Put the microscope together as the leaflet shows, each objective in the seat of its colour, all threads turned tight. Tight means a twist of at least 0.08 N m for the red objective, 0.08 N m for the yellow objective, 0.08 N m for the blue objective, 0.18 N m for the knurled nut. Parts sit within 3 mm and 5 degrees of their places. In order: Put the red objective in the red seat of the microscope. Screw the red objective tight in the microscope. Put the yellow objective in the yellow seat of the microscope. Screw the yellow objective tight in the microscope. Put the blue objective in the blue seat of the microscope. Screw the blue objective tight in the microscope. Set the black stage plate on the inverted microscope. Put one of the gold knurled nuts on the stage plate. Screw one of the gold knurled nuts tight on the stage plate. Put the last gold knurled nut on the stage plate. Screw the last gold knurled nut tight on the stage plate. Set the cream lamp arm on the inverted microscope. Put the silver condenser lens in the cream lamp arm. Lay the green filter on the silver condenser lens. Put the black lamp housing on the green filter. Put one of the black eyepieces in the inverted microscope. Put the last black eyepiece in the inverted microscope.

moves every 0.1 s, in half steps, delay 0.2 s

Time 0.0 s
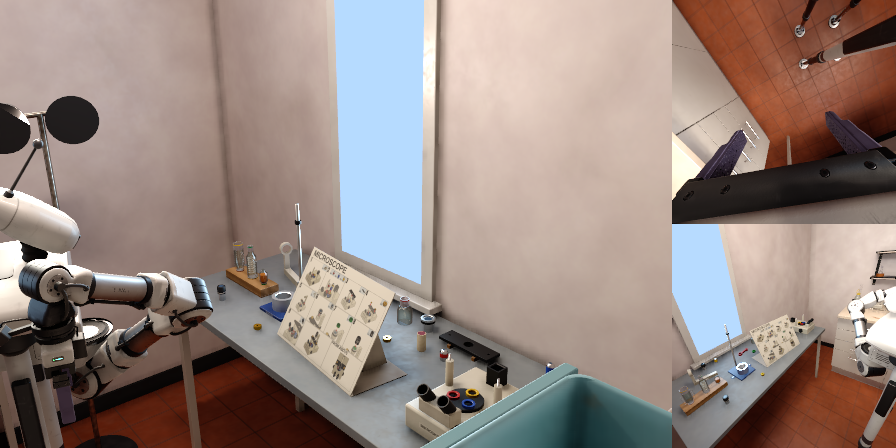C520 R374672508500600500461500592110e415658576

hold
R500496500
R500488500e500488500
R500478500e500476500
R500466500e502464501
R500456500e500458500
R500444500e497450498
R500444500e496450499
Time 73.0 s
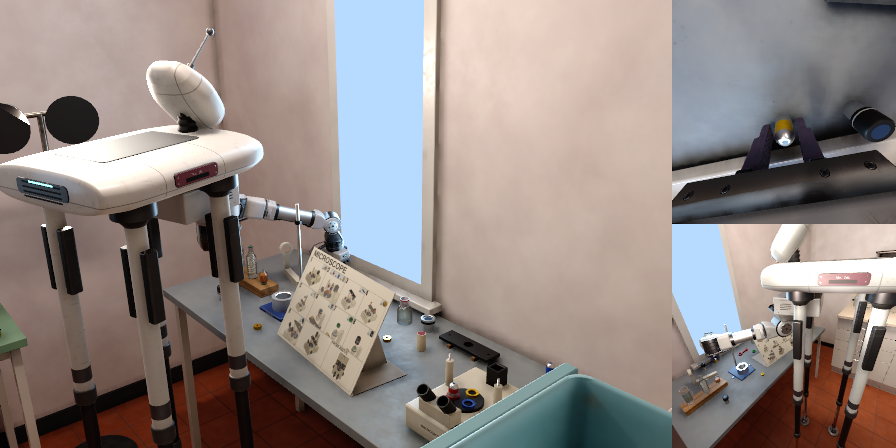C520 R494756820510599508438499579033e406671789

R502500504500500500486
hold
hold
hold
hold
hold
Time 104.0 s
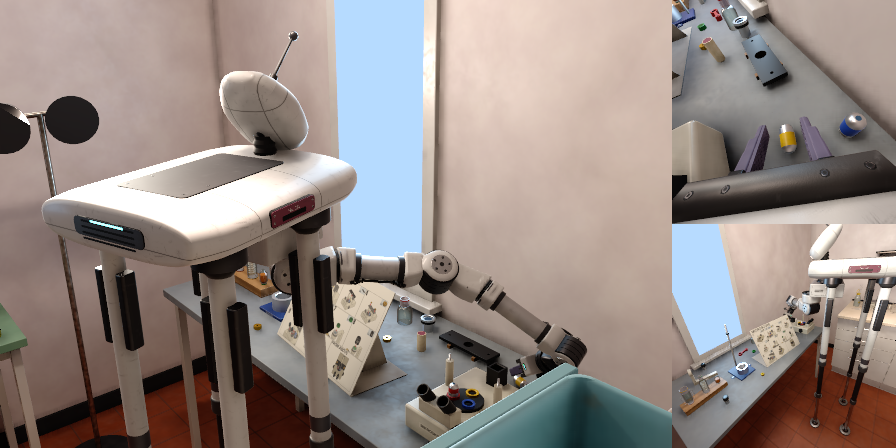C520 R614751645473564572594500535039e556674635

R500522500
R500512500e496516502
R500504500
hold
hold
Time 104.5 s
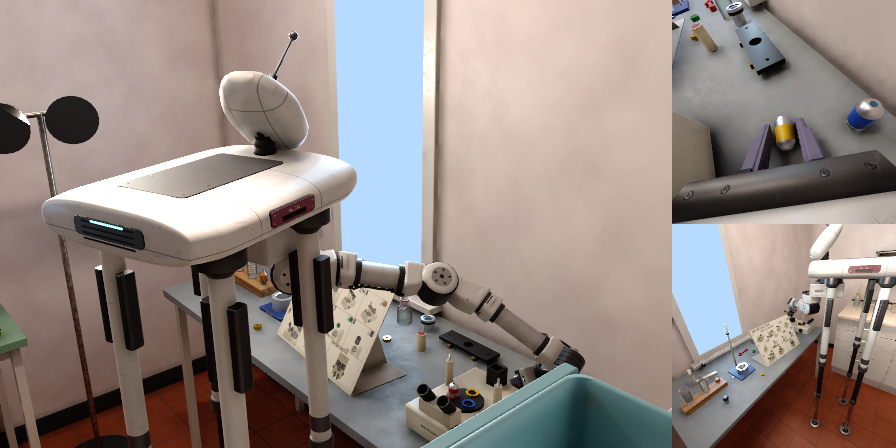C520 R614757645473564572594500535033e556679634

R500500500500500500486
hold
hold
hold
hold
R500494500500502500494
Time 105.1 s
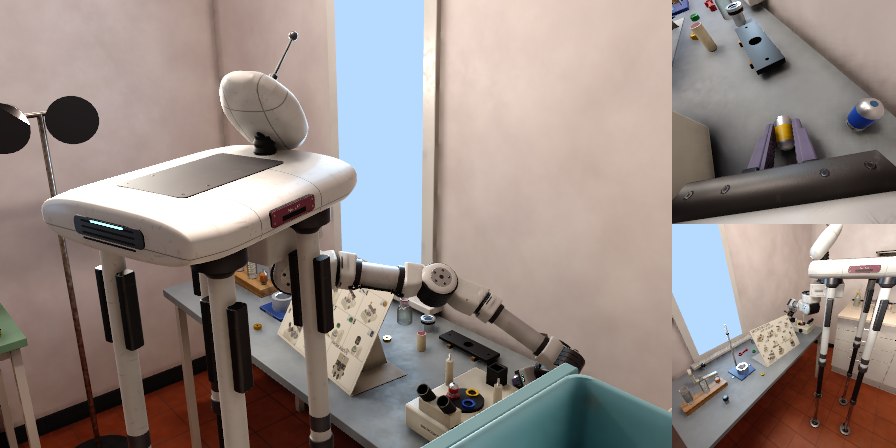C520 R614757645473564572594500535023e556679634

R499484498498502501500
R498464496493504508500
R494444494484510520500
R486422487471518536500
R477410478457526548500
R464408467444534557500
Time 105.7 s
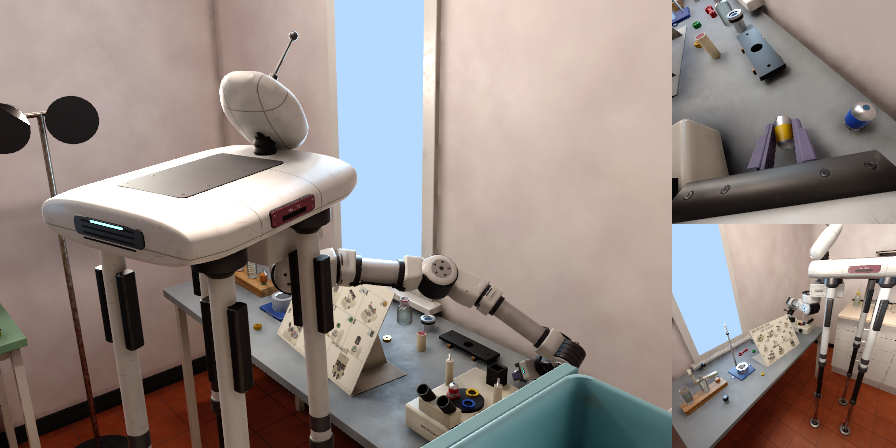C520 R613749645471567569595511530023e556670640

R455412458435542562500
R448416449429548558500e489436547
R441424441424548554500e483430541
R432436432422550549500e480438543
R425450427419550543500e481454542
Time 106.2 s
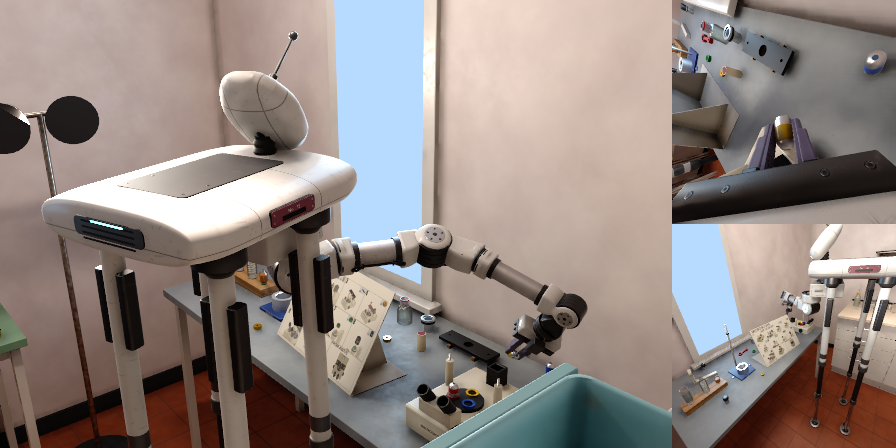C520 R602725633454579540576559472023e554653652

R422472422417552535500e480482552
R422492422414550530500
R425518422416548522500
R431536430423544516500
R445544443438534511500
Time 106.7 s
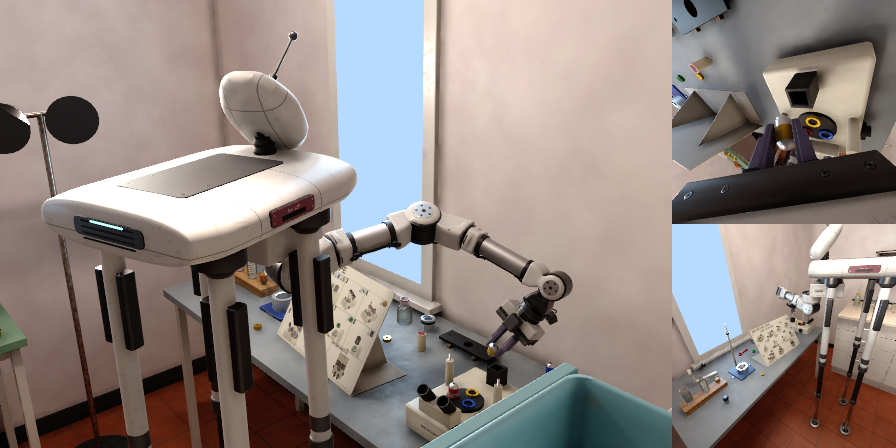C520 R585719617442581510538538415023e549651665

R460544460454524507500
R479534477474514502500
R490524490488506502500
hold
hold
